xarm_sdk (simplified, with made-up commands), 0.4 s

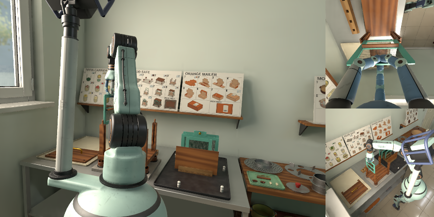R 448 317 435, 1 3 -100, -86 52 1, 0, tips 0 -5 146, 6 4 145, -11 7 146. Base. Camera -627 -283 533, 96 25 -14, 26 -97 5
arm.set_servo_cartesian([447.9, 317.0, 434.7, 179.4, 1.8, -121.2])
arm.set_gripper_position(1)
arm.move_thumb(0.0, -4.7, 146.0)
arm.move_index(5.6, 3.8, 145.5)
arm.move_middle(-10.6, 7.4, 146.5)
base.move(0.0, 0.0, 0.0)

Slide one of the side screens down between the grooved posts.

arm.set_servo_cartesian([448.1, 317.3, 420.4, 179.4, 1.9, -121.2])
arm.set_gripper_position(120)
arm.move_thumb(0.0, 15.8, 132.2)
arm.move_index(-18.2, -10.7, 125.8)
arm.move_middle(15.7, -9.4, 126.3)
base.move(0.0, 0.2, 0.0)
